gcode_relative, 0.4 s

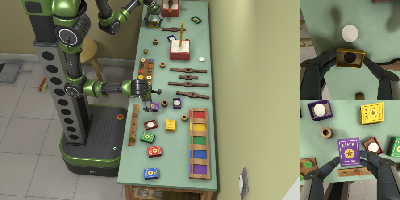R 397 -197 837, 18 0 -98, -1 -100 0, 43, tips 0 -31 145, 12 30 146, -12 30 146. L 359 565 783, 0 0 -100, 99 -16 0, 60, tips 0 39 146, 12 -38 147, -12 -39 147. Base. Camera 499 -1320 2259, -6 63 -77, 100 9 0

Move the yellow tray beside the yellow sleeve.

T1 G91 G1 X0.0 Y0.0 Z0.0 A0.0 B0.0 C0.0 S28.5
T2 G91 G1 X18.4 Y-25.4 Z37.7 A0.0 B0.0 C0.0 S43.5
T2 M100 (thumb) 0.0 -3.0 -1.0
T2 M100 (index) 0.0 3.5 -0.1
T2 M100 (middle) 0.0 4.9 -0.3
